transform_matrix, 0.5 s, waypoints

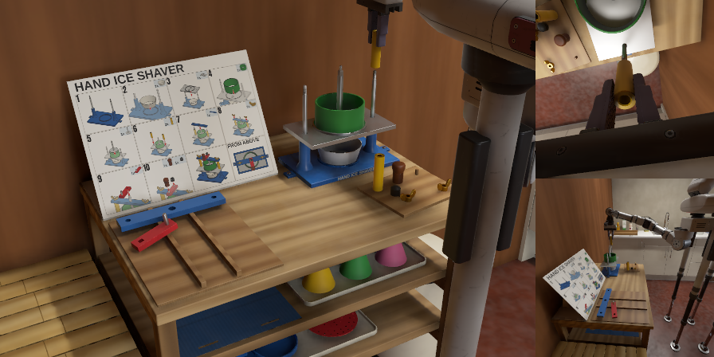R 823 -157 291, 0 1 -100, 100 4 0, 21. Camera -430 697 740, 80 -36 -47, -43 -90 -2
matrix: -0.039 0.999 0.004 0.823 0.999 0.039 0.007 -0.157 0.007 0.004 -1.000 0.291; gripper: 0.021

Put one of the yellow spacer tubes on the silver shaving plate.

matrix: -0.039 0.999 -0.007 0.823 0.999 0.039 0.001 -0.157 0.001 -0.007 -1.000 0.278; gripper: 0.000
